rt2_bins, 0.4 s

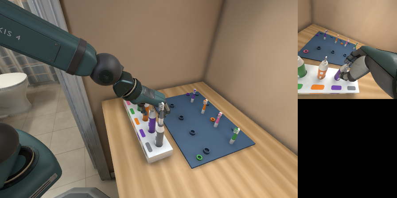R 398 -291 133, 23 10 -97, 46 -89 2, 35, tips 15 22 125, 21 72 126, 4 71 125. Base. Camera 53 -459 485, 70 38 -61, 49 -87 2

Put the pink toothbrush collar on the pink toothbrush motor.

0 128 128 154 128 129 128 163 128 128 128 128 128 128 128 128 128 128 128 128
